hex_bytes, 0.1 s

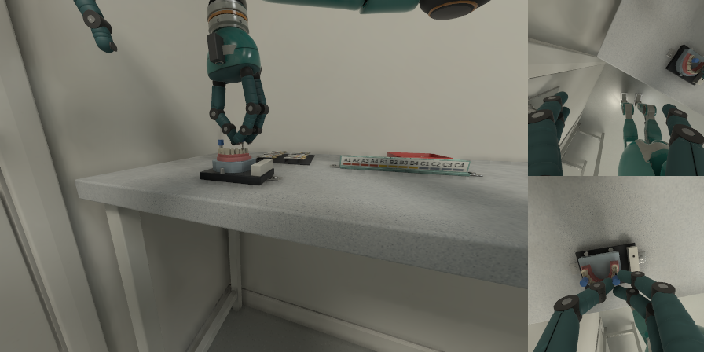R -41 6 310, 7 100 0, 90 -6 -43, 0, tips 0 -11 145, 12 10 146, -12 3 145. L -267 -110 239, 0 100 0, 99 0 10, 126, tips 0 75 145, 12 -74 147, -12 -74 147. Base. Camera 83, 0 24 97, 100 0 0

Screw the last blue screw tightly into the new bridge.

7FE7FE81C800800800FFF800800800800800800800800800800800800800800800000800800800800800800800800800800800800
